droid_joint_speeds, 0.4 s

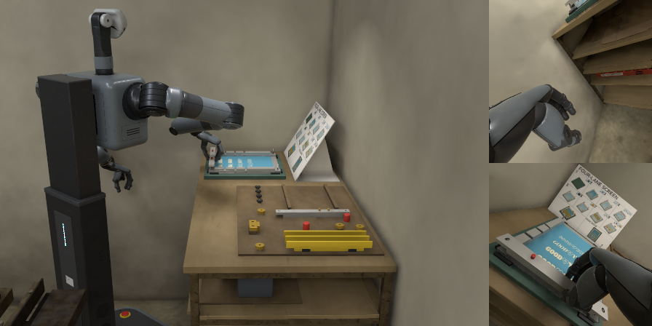R joints 66 41 -87 112 39 -100 137, 534 -69 944, 6 3 -100, 68 -73 2, 18, tips 17 30 123, 25 65 124, 6 65 124, -14 64 120. L joints 22 85 -101 125 -37 -50 124, 291 261 787, 1 0 -100, -100 0 -1, 30, tips 17 -24 124, 26 -70 125, 6 -70 125, -13 -41 66. Torso joints 732. Base. Camera -1003 -1460 1597, 75 59 -31, 62 -78 1

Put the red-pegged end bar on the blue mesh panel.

[-0.04, -0.03, -0.04, -0.06, -0.05, 0.04, 0.01, 0.96, 0.000, 0.000, 0.000, 0.000, 0.000, 0.000, 0.000, 0.000, 0.000, 0.000, 0.000, 0.000, 0.00, 0.00, 0.00, 0.00, 0.00, 0.00, 0.00, 0.69, 0.000, 0.000, 0.000, 0.000, 0.000, 0.000, 0.000, 0.000, 0.000, 0.000, 0.000, 0.000, 0.000, 0.000, 0.000, 0.000]
